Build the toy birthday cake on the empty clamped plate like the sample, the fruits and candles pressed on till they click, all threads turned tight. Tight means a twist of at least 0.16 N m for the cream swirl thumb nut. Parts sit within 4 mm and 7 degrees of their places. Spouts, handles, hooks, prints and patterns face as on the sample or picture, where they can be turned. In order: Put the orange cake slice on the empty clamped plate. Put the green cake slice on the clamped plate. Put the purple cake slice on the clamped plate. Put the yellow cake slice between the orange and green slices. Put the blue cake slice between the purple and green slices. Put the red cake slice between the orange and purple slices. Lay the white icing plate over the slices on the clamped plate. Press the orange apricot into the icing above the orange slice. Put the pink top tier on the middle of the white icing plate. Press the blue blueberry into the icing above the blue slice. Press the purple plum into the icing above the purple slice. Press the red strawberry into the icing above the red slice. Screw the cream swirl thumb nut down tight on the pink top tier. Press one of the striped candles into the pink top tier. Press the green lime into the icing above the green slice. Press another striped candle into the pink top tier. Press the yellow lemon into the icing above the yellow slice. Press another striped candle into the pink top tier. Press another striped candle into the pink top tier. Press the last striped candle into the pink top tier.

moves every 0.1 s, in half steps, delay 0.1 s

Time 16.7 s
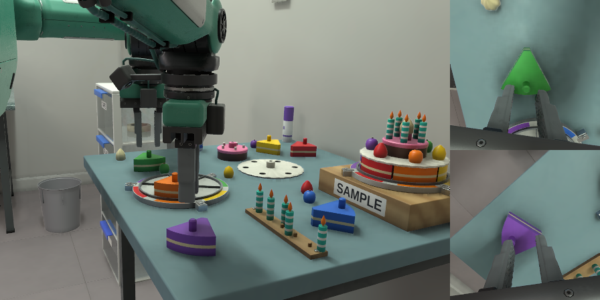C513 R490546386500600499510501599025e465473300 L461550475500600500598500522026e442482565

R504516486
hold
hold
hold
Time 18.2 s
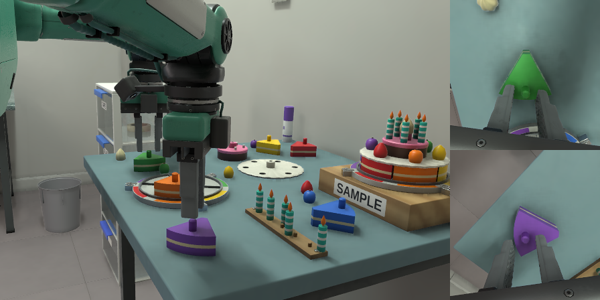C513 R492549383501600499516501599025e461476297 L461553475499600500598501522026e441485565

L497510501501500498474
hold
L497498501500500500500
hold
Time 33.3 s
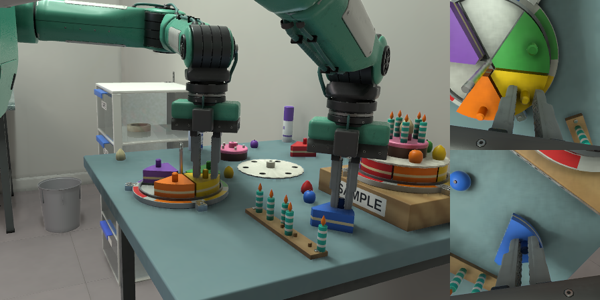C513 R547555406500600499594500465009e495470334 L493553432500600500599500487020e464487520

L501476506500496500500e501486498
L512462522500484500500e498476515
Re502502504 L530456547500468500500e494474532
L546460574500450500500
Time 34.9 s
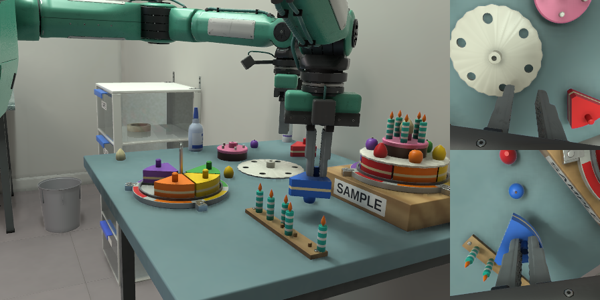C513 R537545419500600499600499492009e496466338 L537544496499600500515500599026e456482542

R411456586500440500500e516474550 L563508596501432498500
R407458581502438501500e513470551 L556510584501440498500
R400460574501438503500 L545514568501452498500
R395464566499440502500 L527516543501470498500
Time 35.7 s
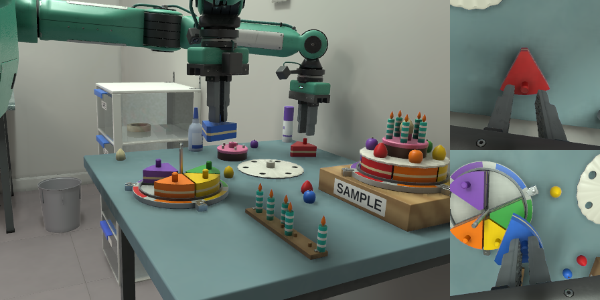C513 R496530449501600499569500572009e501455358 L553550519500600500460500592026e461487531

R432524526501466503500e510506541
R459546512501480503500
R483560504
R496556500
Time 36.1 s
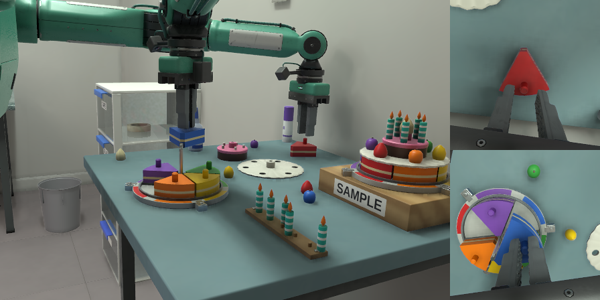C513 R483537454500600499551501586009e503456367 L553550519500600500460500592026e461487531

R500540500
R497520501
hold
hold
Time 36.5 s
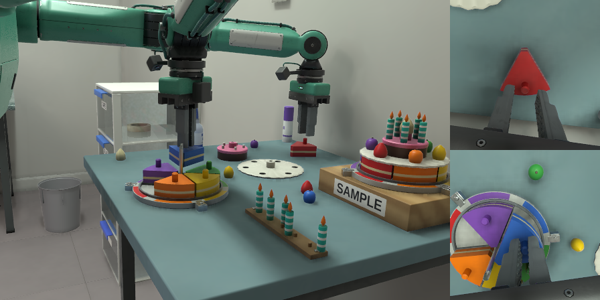C513 R483544454500600499551501586009e504462368 L553550519500600500460500592026e461487531

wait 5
R500504500 L494506499
R500510500 L494516499
R498518499 L496522500
R497524501 L497522501
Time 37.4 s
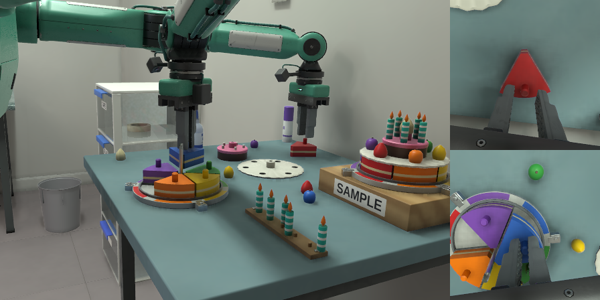C513 R483545454500600499551501586009e504462369 L553552519500600500460500592026e460488531

R497524501 L496516500
R497520501 L496508500
R497514501
R497510501
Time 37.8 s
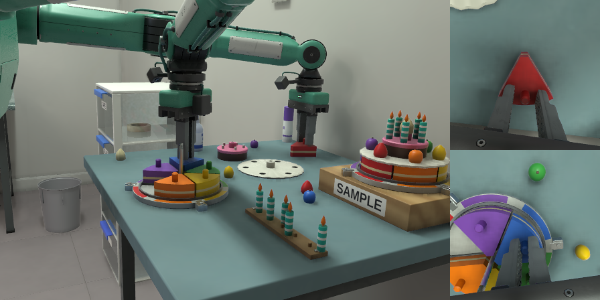C513 R483550454500600499551501586009e505465369 L553556519500600500460500592026e461490531

R498506499
R498504499
hold
hold
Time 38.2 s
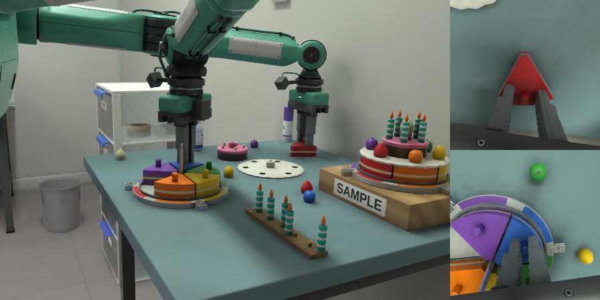C513 R483552454500600499551501586009e505466370 L553556519500600500460500592026e461490531

hold
R497498501501500498510 L497498501500500500474
hold
L496498500
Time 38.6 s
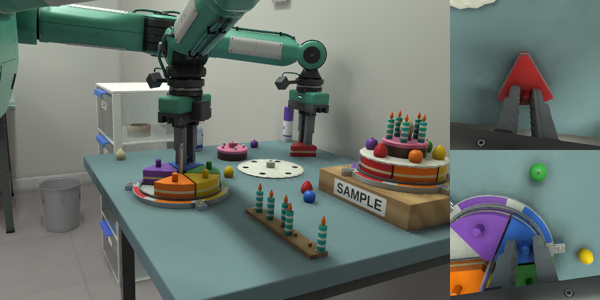C513 R483552454501600500551500586019e505467370 L553556519500600500460500592009e461490530

hold
R500490500e498488503 L492490497500502500500
R504472498e496480495 L490476494500506500500
R521454485500490500500 L476462478500524500500
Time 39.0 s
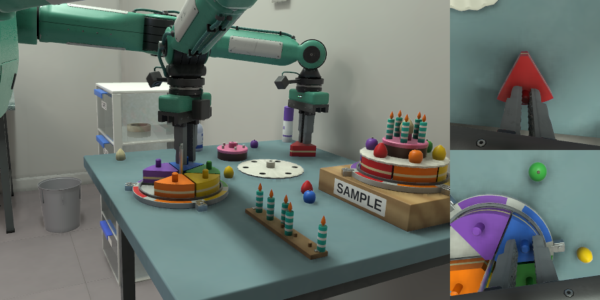C513 R484551454501600500551500586019e505466370 L553555518500600500461500592009e461490531

R549446462500478500500 L452456456500550500500e483474550
R576454439500468500500 L433456437500570500500e474470561
R593470423500458500500 L423458426500580500500e477474552
R592486409498454499519 L421464422499586502500
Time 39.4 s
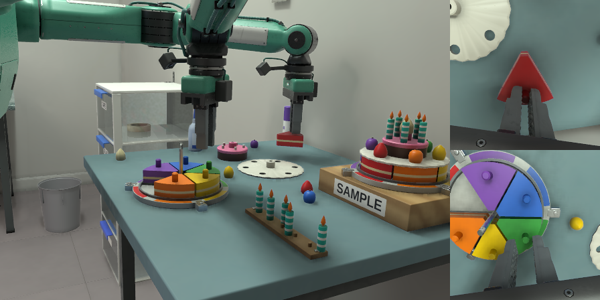C513 R496542445501600500535500593019e502461358 L543547508501600501499499600009e457484541

R586494396498452499500 L419470421499588502500
R574496388498452499500e460514402 L420472420499588502500e492486516
R561496380500452500500e453514402 L418472420499590502500e494484506
R544494388500456500500e452514414 L419474421499590502500e498486499
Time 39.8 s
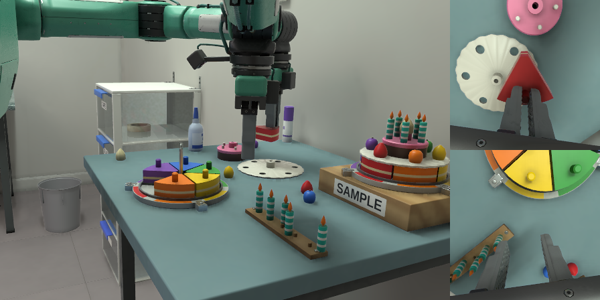C513 R513541423500600500502500600038e495464337 L527541492501600500558499582009e453480549

R533494402498462499500 L419476421499590502500
R520496430498474499500 L419478421500588500500
R509498459498484499500 L419478421500588500500
R503498480498492499500 L421478422499588502500e512486477
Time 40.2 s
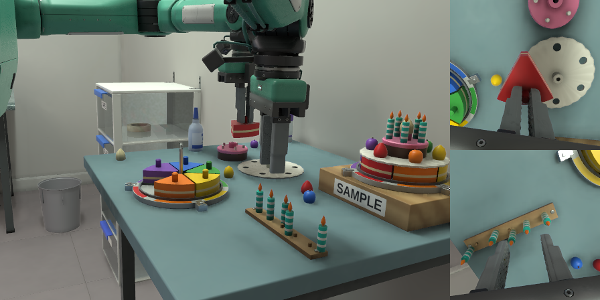C513 R519540404500600500478500598038e485467320 L510536475501600500595499530009e452478549

L421476422499588502500
L421476422500588500500
L419478421500588500500
L419480421500590500500
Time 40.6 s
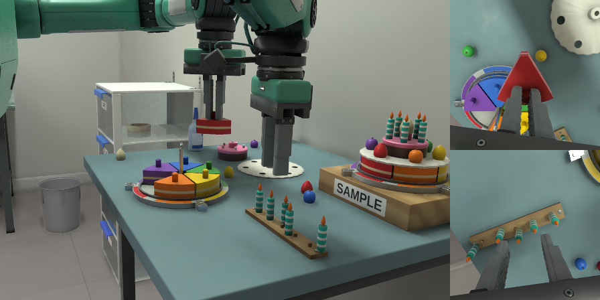C513 R520540402500600499476501597038e484468318 L494531459501600500594499467009e455475545

L419484421499588502500e521492452
L421490422499588502500
L423500426500584500500
L433516437500572500500
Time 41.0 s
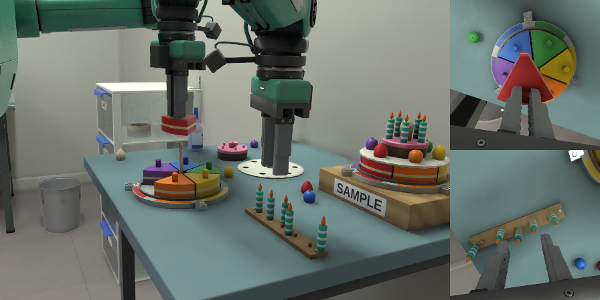C513 R520540402500600499476501597038e484468318 L477529442500600500555500417009e459474535

L454532457500550500500
L472550478500528500500
R499496502 L486564492498512499500
L496558500
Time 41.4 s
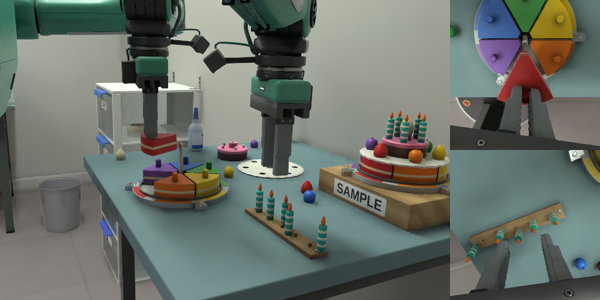C513 R520540402500600499476501597038e484468319 L469537434500600500525500403009e462478527

L499540502
L499518502
L497504501
hold
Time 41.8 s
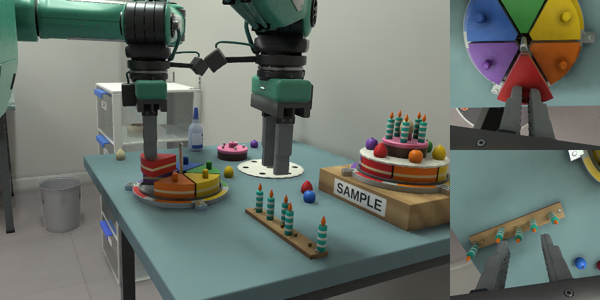C513 R520540402500600499476501597038e484468319 L469545434500600499525499403009e462484527

hold
hold
hold
L499498502
L501498503
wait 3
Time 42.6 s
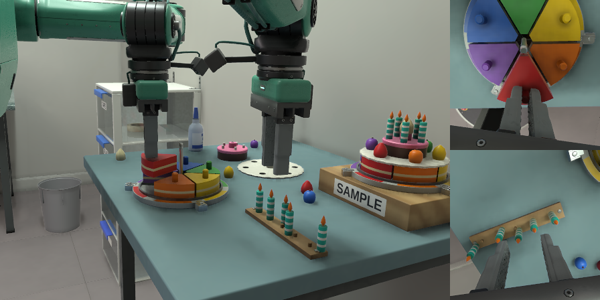C513 R520540402500600499476501597038e484468318 L469545434500600499525499403009e462484527

R497498501 L497504501
L497510501
L497518501
L496524502e500506500
L496524502e500508500
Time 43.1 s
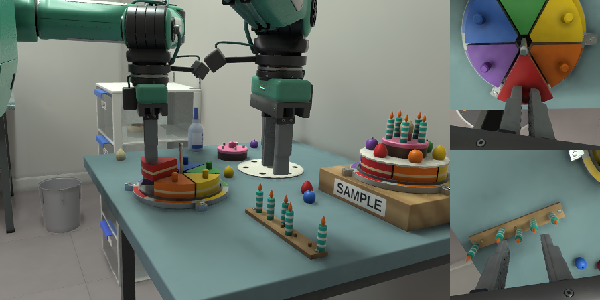C513 R520540402500600499476501597038e484468318 L469547434500600499525499403009e462485527

Re502494504 L497520501
L497516501
L497510501
L497506501500500500500
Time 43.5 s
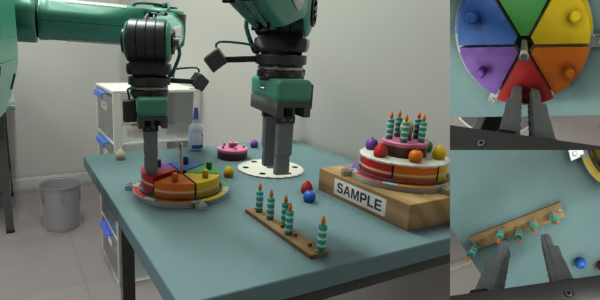C513 R520540402500600499476501597038e484467319 L469552434500600499525499403009e462486526

L499502502
hold
hold
L497498501
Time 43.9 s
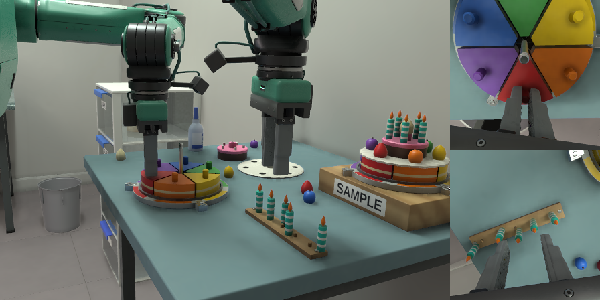C513 R520540402500600499476501597038e484467319 L469553434500600499525499403009e462487526

hold
L497498501500500500511
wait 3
L499496502
L500484504
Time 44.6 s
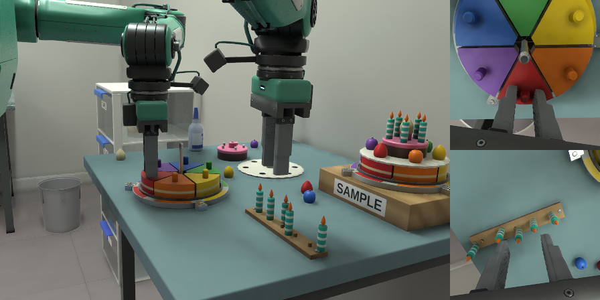C513 R520540402500600499476501597038e484467319 L469553434500600499525500403020e462487526

R498498503500500500495 L499470513
R498500518 L500456542
R501502540 L501450574
R505506576 L505456602
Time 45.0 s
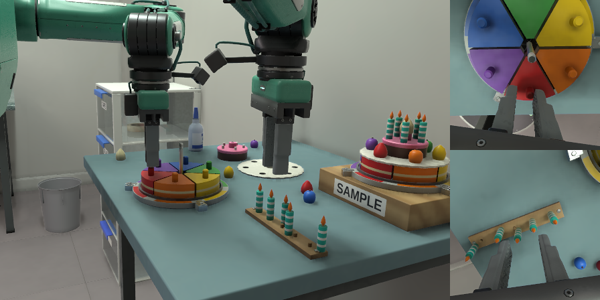C513 R520540403500600499476501597033e484467320 L469547438500600500525500403020e461484530

R507510606500502500500 L505468616
R510512624 L504478623
R511514630e557496620 L505484621500500500540
R510514631501502498500 L505488621502500501540
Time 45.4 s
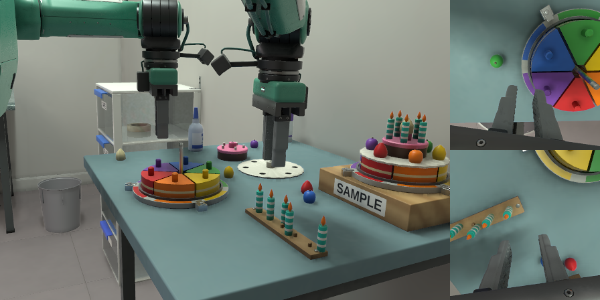C513 R522542423500600499477501597033e495466337 L471540461500600499525499403020e451480552

R510514631501504498500 L504490623502500501540e424492592
R510514631 L505492621500500500540e418490586
R511516630 L505496614500500500525
R509518628501502498500e516518633 L503502596
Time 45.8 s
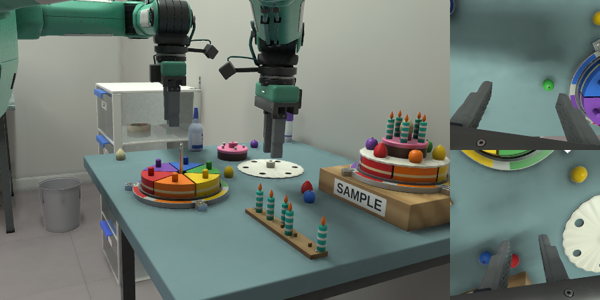C513 R525546451500600499479501598033e504467363 L472538486500600499525499403087e435479571

R510520624 L502502572
R509524602501502498500 L500508542
R507528575 L499510521
R505522541 L501506506
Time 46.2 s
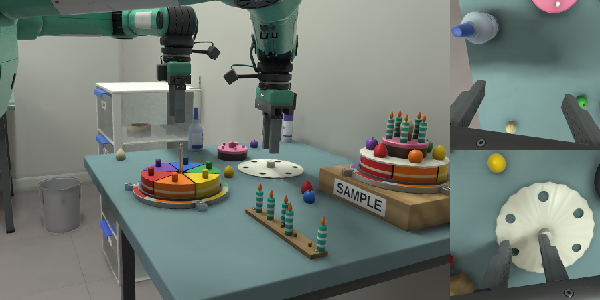C513 R527551477500600499480501598033e506472389 L473540502500600499525499403091e424479581

R501518513
R499510497
hold
hold
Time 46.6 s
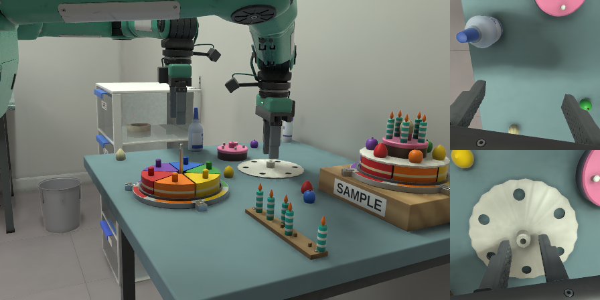C513 R528555482501600499480501598033e506475395 L473541503500600499525499403091e423480581

hold
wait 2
R500498496 L499498494
hold
hold
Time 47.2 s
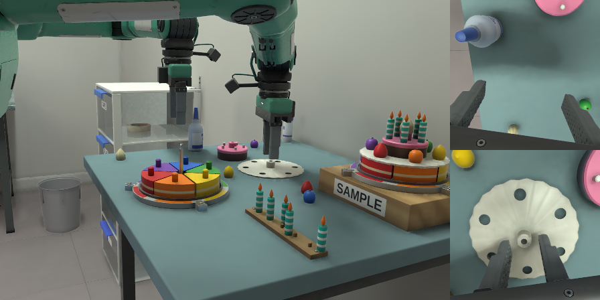C513 R528555482501600499480501598033e506475394 L473541503500600499525499403091e423480581

hold
R499508497
R499518497
R499522497
R498518499
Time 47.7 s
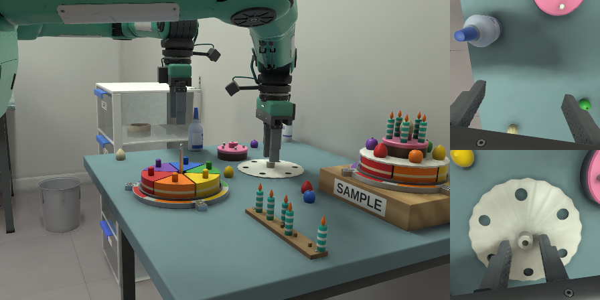C513 R528557481501600499480501598033e506476394 L473541503500600499525499403091e424480581

R498514499
R498508499500500500467
hold
hold
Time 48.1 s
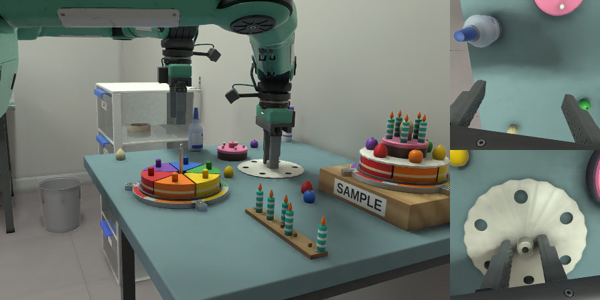C513 R528560481501600499480501598020e506478395 L473541503500600499525499403091e424480581

hold
R498496499
R497484498
R491466492
R474442474500496500500
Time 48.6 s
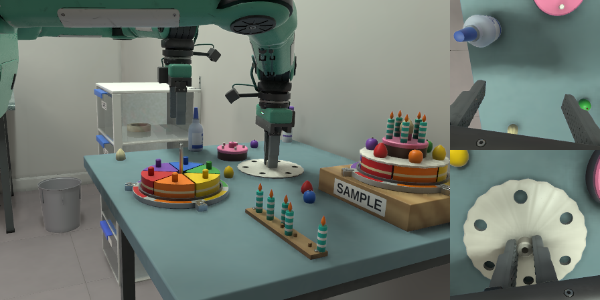C513 R528560481501600499480501598018e506477395 L474541503500600499525499403091e424480581

R452426456500490500500
R435424438500486500500e498448431
R422432428500484500500e495450421
R415442421499482502500e491458419
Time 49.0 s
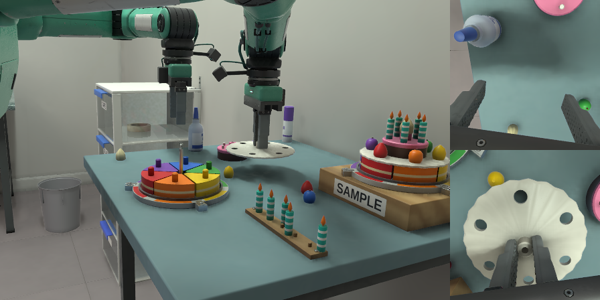C513 R519546474501600499474501597018e506468384 L473541503500600499525499403091e424480581

R413448420499482502500e489466420
R412452419499480502500e485470422
R410456418499480502500e482474423 L501498498500498500500
R410466418499482502500e480480426 L514502490500490500500
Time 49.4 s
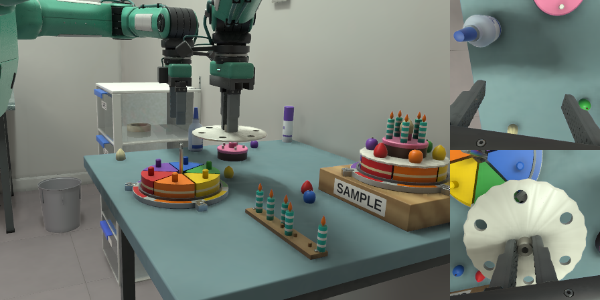C513 R502536458501600500462501592018e504460367 L474541503500600499525499403091e424480581

R414476423499484502500e481486432 L532504480500478500500
R432498439499486502500 L563512471500460500500
R455516458499490502500 L591516472501442498500
R478524479 L605522495501430498500
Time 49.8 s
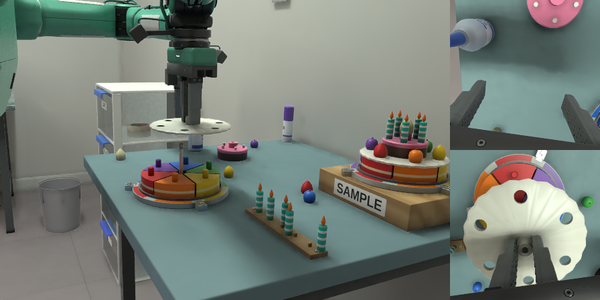C513 R485531443501600500451501587018e500457353 L481542499500600499540499409091e429481577

R491518492 L605524521500428500500
R496510500 L588524541500438500500
L565522543501452498500
L536520529501472498500
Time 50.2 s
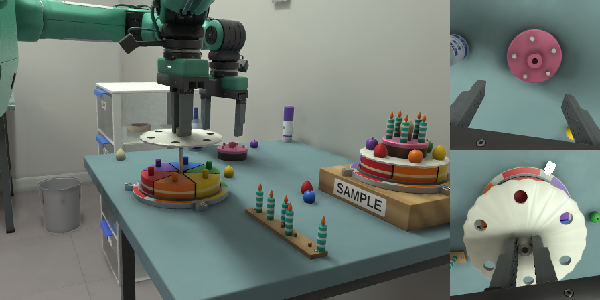C513 R483535440500600499449501586018e500459351 L502547501499600500578501438091e438484569

L513518513
L501510503499498497500
hold
L497498501501500498500
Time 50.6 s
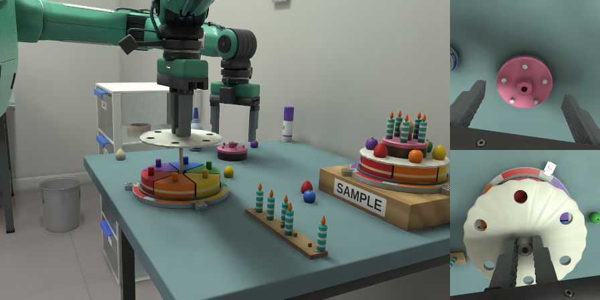C513 R482536440500600499449501586018e500459351 L507551505499600500586500448091e438487568

hold
hold
hold
R497498501 L499498502
L498498503
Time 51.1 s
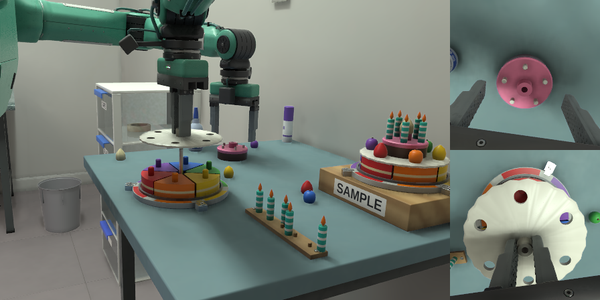C513 R482535440500600499449501586018e500459351 L507551505500600500586500448091e438487568

hold
R497498501
hold
hold
R497502501500498500500
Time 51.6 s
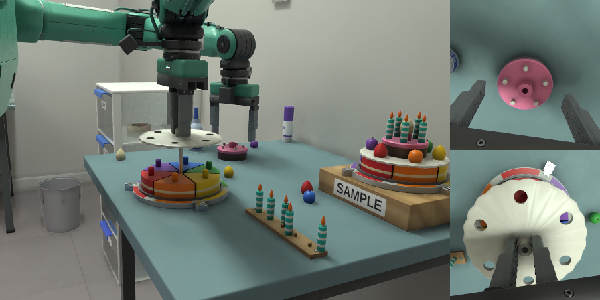C513 R482536440500600499449501586018e500459352 L507551506500600500586500448091e438487568

R497506501
R498512499
R498514499
R498518499
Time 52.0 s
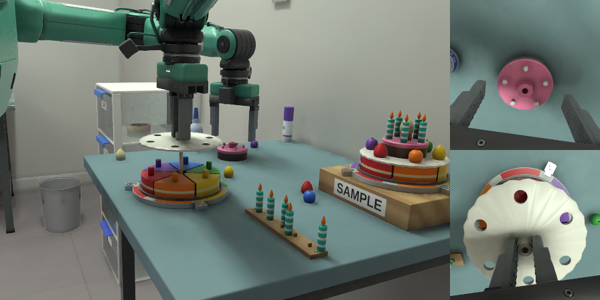C513 R482538440500600499449501586018e500460352 L507551506500600500586500448091e438487568

R497524501
R497530501
R497532501e505516510
R498528499e504514509
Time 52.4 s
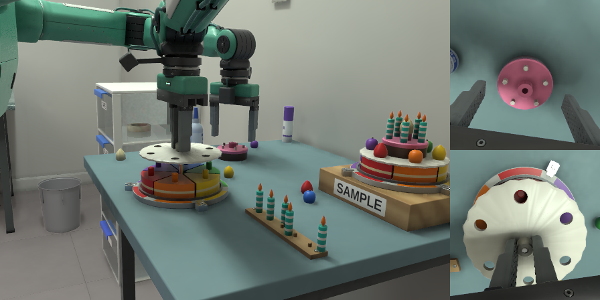C513 R482543440500600499449501586018e501463353 L507551506500600500586500448091e438487568

R497522501e503510507 Le503494495
R497516501
R497512501
R498510499
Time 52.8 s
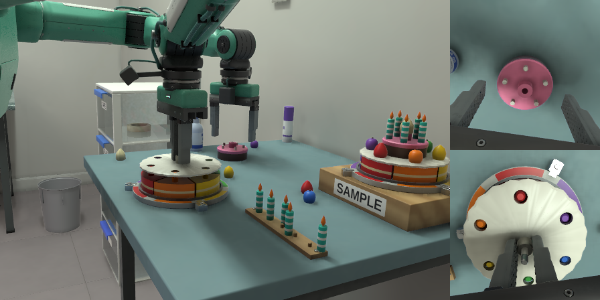C513 R482548440500600499448501586018e502465354 L507551506500600500586500448091e438486568

R498512499
R497510501
R497508501
hold
